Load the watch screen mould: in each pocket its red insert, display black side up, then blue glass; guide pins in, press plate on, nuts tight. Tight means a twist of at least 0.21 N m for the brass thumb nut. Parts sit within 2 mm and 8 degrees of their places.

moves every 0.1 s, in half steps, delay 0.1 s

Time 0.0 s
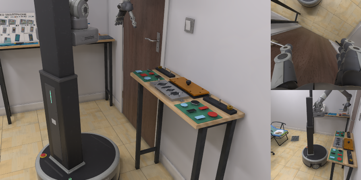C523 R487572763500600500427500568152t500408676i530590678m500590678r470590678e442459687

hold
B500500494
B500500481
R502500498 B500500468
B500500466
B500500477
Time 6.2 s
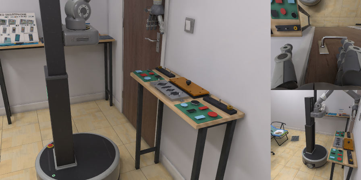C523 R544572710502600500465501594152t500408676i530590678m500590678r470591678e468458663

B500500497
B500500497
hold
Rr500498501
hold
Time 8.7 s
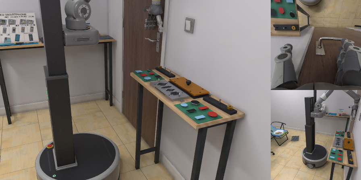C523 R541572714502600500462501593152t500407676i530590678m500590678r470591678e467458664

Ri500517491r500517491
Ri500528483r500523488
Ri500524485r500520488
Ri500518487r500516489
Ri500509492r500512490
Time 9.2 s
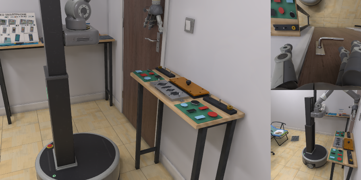C523 R541572714502600500462501593152t500407676i530618662m500590678r470614666e467458664

Rr500509492
hold
R500500493t500506500m500494500
R500504472t500512500m500488500
R501508446t500511500m500489500
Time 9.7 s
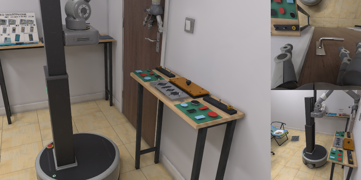C523 R541572713502600500462501593152t500410676i530624657m500587679r470624657e467458664

R502510420t500510499m500490499
R503512401t500508499m500489499
R502514392t500507500m500489500
R501516391t500506500m500488500
R502516392499500503500t500507500m500487500
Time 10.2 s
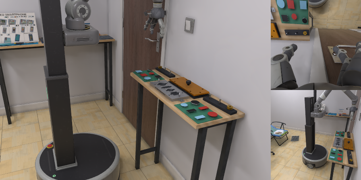C523 R542576688502600500462501593121t500425676i530625656m500569678r470625656e466453653

R502514392t500507500m500488500
R504514391t500508499m500488500
R502514392t500508499m500488500
R503516394t500509500m500488496
R503516394498502501500t500509500m500488491e506498471
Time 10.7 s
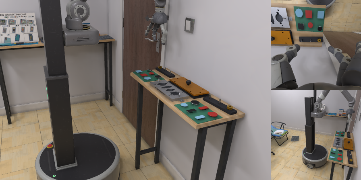C523 R542580658501600500462500592092t500435676i530625656m500550678r470625656e466449642

R502514392t500510500m500487484e506500471
R502514392t500510500m500495493e510500466
R501516391t500510500m500496493e514502464
R502516392t500511494m500498495e516506463
R502514392500500500500t500512490e517508462
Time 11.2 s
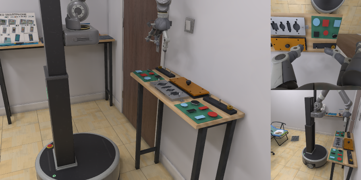C523 R543584628501600500463500593065t500448676i530625656m500536664r470625656e468449632

R503514394t500512485
R502514397t500510489i500500501m500498499r500500501
R500514409t500510498i500498502m500490496r500497503
R501508439498500501500t500498502i500500501m500501500r500500501
R501504467t500499498m500503501
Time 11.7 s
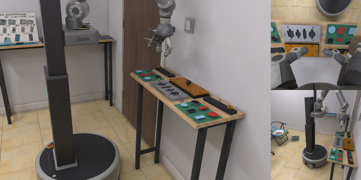C523 R543588600500600501463500593042t500465662i530624657m500530658r470624658e473451621

R501502486t500498496
R499500494
hold
R499500498t500500499
hold
Rt500500499
hold
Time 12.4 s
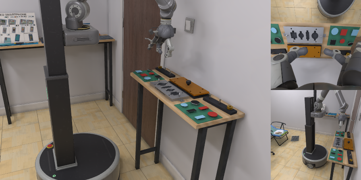C523 R543589597500600500463500593048t500463658i530625657m500535660r470625657e474452619

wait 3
B500500496
B499500489
B499500482
B499500475
B499500469
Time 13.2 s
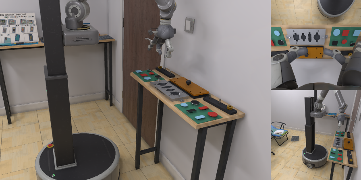C523 R542588592500600500466500594048t500463658i530625657m500535660r470625657e474452617

R502500499 B498500463
B498500457
R499500498 B497500452
R499500498500502500500 B497500447
B497500442
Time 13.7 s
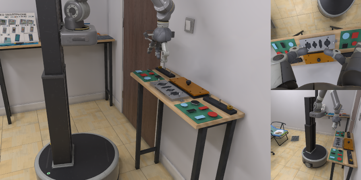C523 R535589569500600500482500598048t500463658i530625657m500535660r470625657e472452606

B497500437
B497500432
R499500499 B497500429
B496500426
B496500423
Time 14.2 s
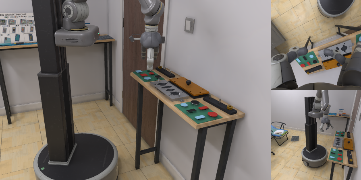C523 R517589537500600500508500600048t500463658i530625657m500535660r470625657e465452590

B496500421
B496500420
B496500418
B496500417
B496500417
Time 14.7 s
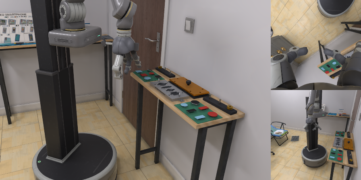C523 R484589506500600500538500592048t500463658i530625657m500535660r470625657e452452572

B496500417
B496500418
B495500420
B495500422
B496500424
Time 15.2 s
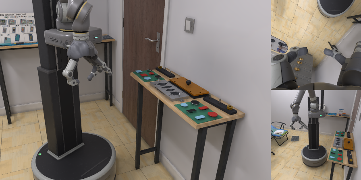C523 R444589487500600500565500576048t500463658i530625657m500535660r470625657e433452560

B497500427
B497500431
B497500436
B496500440
B497500445
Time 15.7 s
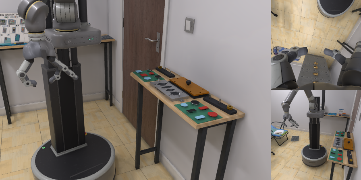C523 R406589481500600500583500556048t500463658i530625657m500535660r470625657e414452554

B497500450
R502500499 B498500455
B498500461
B498500468
B498500474
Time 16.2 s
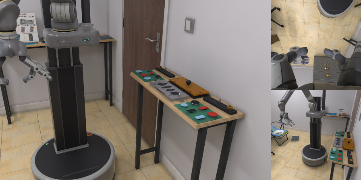C523 R380589483500600500592500540048t500463658i530625657m500535660r470625657e401452553

B499500480
R503500501 B499500487
B500500494
B502500498
B508500500
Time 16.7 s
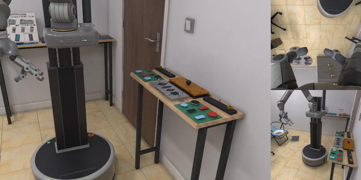C523 R373589485500600500594500535048t500463658i530625657m500535660r470625657e396452553

R501500497 B515500501
B523500502
B530500502
B537500502
B544500502
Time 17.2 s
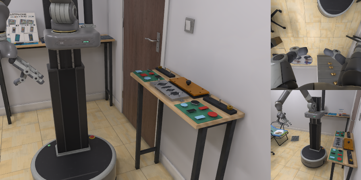C523 R377588473500600500594500535048t500463658i530625657m500535660r470625657e399452544

B550500501
B555500501
B559500501
B562500500
B566500500
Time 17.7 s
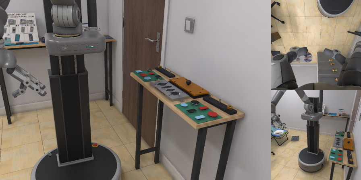C523 R388588445500600500594500535048t500463658i530625657m500535660r470625657e409452518

B568500500
B569500500
B570500500
B570500500
B568500500
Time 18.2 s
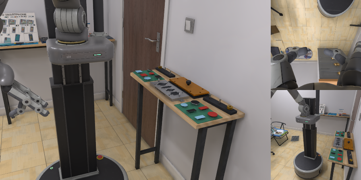C523 R401588409500600500594500535048t500463658i530625657m500535660r470625657e423452482

B566500501
B564500501
B560500500
B555500500
B550500500
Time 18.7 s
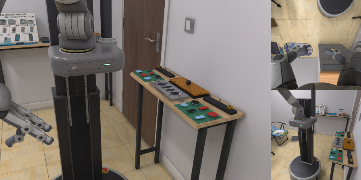C523 R414589376500600500594500535048t500463658i530625657m500535660r470625657e435452448

B544500500
B538500500
B531500500
B524500500
B517500500
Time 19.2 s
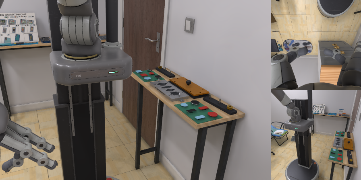C523 R421589356500600500594500535048t500463658i530625657m500535660r470625657e444452426

B509500500
B503500501
B500500505
B500500511
B501500519
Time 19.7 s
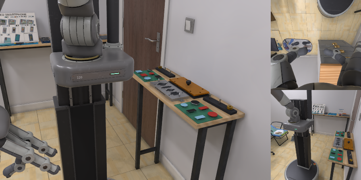C523 R424588353500600500593500537048t500463658i530625657m500535660r470625657e446452422

B501500526
R503500501500498500500 B501500533
B502500539
B502500545
B502500551
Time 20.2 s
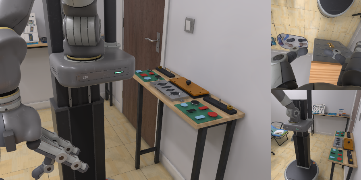C523 R442588350500600500587500548048t500463658i530625657m500535660r470625657e453452422

B503500556
B503500561
R502500499 B503500565
B503500570
B504500573
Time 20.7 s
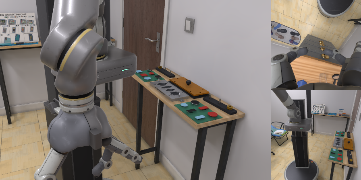C523 R475589352500600500574500567048t500463658i530625657m500535660r470625657e469452424

B504500576
B504501578
B503501580
B503501582
B504501583
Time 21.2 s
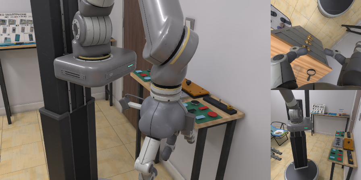C523 R516589365500600500551500586048t500463658i530625657m500535660r470625657e489452432

R502500500 B504501583
R502500500 B504501582
B504501581
B504501579
B503501577
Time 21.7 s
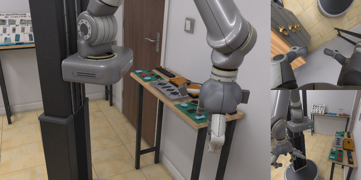C523 R553588392500600500521500598048t500463658i530625657m500535660r470625657e506452447

B503501574
B503501571
B503500568
B503500563
B503500559
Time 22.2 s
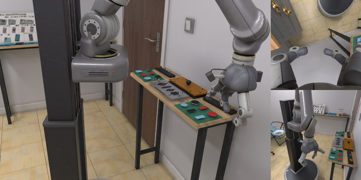C523 R577589424500600500493500600048t500463658i530625657m500535660r470625657e517452465

R499500499 B502500554
B502500548
B502500542
B501500536
B501500530
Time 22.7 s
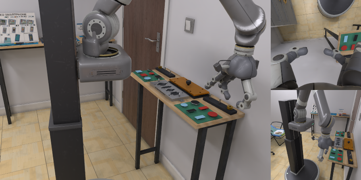C523 R588589449500600500474500597048t500463658i530625657m500535660r470625657e521452478

R499498498 B501500524
B501500517
R501500497 B500500509
hold
hold
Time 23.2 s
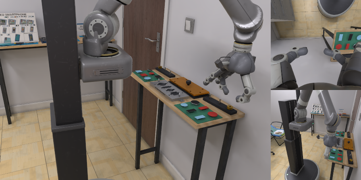C523 R590588458500600500468500595048t500463658i530625657m500535660r470625657e522452484

hold
hold
E504501
E520506
E549514
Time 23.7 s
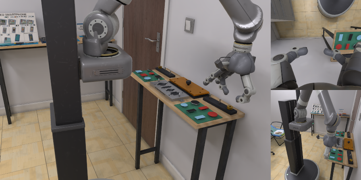C523 R590588458500600500468500595048t500463658i530625657m500535660r470625657e522452484

E582524
E612533
E633539
E642542
E638541
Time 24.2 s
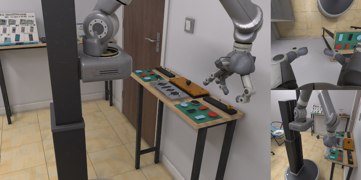C523 R590588458500600500468500595048t500463658i530625657m500535660r470625657e522452483

E621536
E594527
E559517
hold
hold
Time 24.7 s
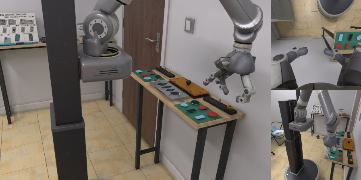C523 R590588458500600500468500595048t500463658i530625657m500535660r470625657e522452483

hold
hold
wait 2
R492500518
R482498543
R474496568
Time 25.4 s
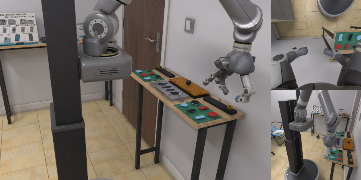C523 R589589459500600500468500595048t500463658i530625657m500535660r470625657e521452484

R466498587500498500500
R464498595
R463498596500498500500
R463498596
R462498598
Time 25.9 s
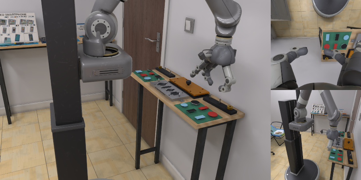C523 R581588482501600499467501594048t500463658i530625657m500535660r470625657e513447493

R463498596502498501500
R463498596
R463496596
R463498596500498500500
R463498596
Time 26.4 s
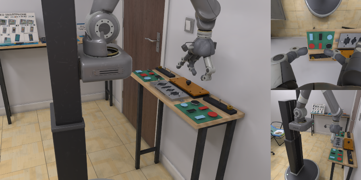C523 R570587509501600500466501594048t500463658i530625657m500535660r470625657e505443501

R463498596502498501500
R463498596e484500535
R463498596502498501500
R463498596
R461498595500498500500
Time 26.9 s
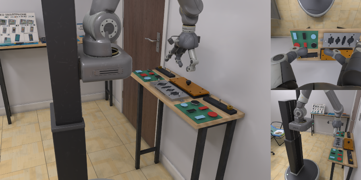C523 R560587536501600500465500594048t500463658i530625657m500535660r470625657e500443510

R463496596
R463496596502498501500
R463498596
R463498596502498501500
R463498596
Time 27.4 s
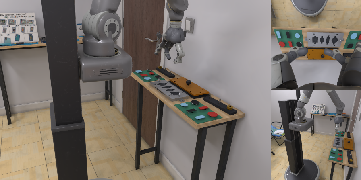C523 R549586563500600500463501593048t500463658i530625657m500535660r470625657e498445519

R463498596
R464498590500498500500
R468498583
R478498559502498501500
R486498531
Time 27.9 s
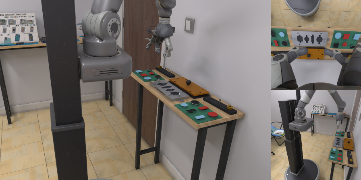C523 R539585589500600499462501593048t500463658i530625657m500535660r470625657e497449531

R495498513
R499500506
R500500504
hold
hold
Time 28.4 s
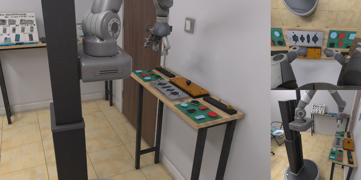C523 R537585594500600500462500592048t500463658i530625657m500535660r470625657e497450533

hold
hold
hold
hold
R492514514501484498500
R485528530501468498500e505518528
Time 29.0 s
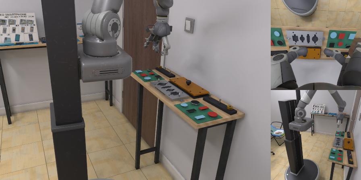C523 R537585594500600500460500592048t500463658i530625657m500535660r470625657e497450533

R479542548501452498500
R476550558501442498500
R473554558499438497500
R474554561499438497500
R473552563501438498500
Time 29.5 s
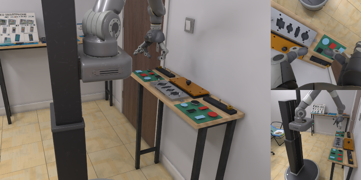C523 R531599609501600500420501560048t500463658i530625657m500535660r470625657e501458544

R472552560502438497500
R473554558502436497500
R472554560501436498500
R474554561499438497500
R475554559500440496500
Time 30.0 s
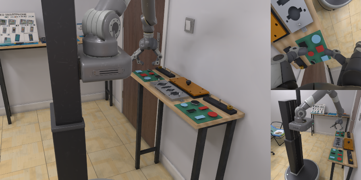C523 R523614626503600501400503503048t500463658i530625657m500535660r470625657e506472557

R476556553502444497500
R478556545501452498500
R488544528501472498500
R496528511
R502514501
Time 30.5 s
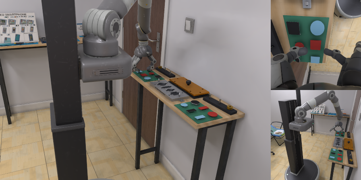C523 R518628638505600502408505462048t500463658i530625657m500535660r470625657e508487567

R501508498
R500504500500500500500
hold
hold
hold
hold
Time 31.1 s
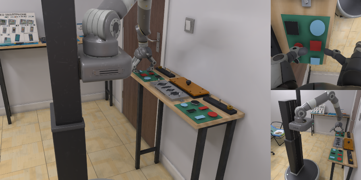C523 R518630638505600502407505462048t500463658i530625657m500535660r470625657e508489568

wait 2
R503512499t500501500m500497499e497506505
R503524499t500505499i500496503m500491497r500495504e498514508
R503524499t500502500i500499500m500496499r500499501e500514507
R501516498t500507498i500495504m500490497r500495504
R500506500t500499500i500503498m500503502r500503498
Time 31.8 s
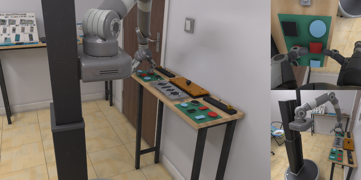C523 R519634638505600502407505463040t500466658i530622659m500529658r470622659e508492570

R500502500t500499500
Rm500506502
hold
Rt500506500m500495500
Rt500507500m500495500
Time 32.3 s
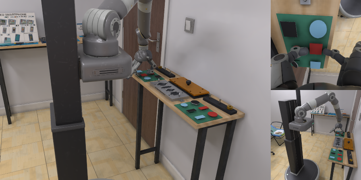C523 R519634638505600502407505463043t500465658i530625657m500532660r470624657e508492570

Rt500507500m500495500
Rm500495500
Rt500499500m500499500
Rt500500499i500499501m500496498r500498502
Rt500502498i500495505m500493497r500494505
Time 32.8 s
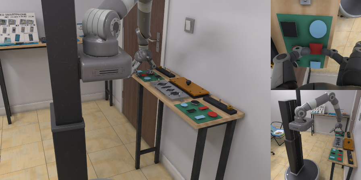C523 R519634638505600502407505463033t500470658i530624657m500527661r470625657e508492570

Rt500504498i500490508m500493497r500493506
Rt500505498m500493498r500492506
R500492500t500506498i500492506r500492506
R501480498i500492506r500492506
R505464491i500492505m500493498r500492505
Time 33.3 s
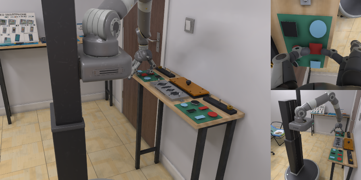C523 R519633638505600502407505463032t500470658i530614666m500526660r470614665e508492570

R510452478502500501500i500492505r500492505
R527460449502500504500i500493504r500492505
R543476421502500504500i500493504r500492505
R551492404504498505500i500493504r500492504
R552498403504498505500
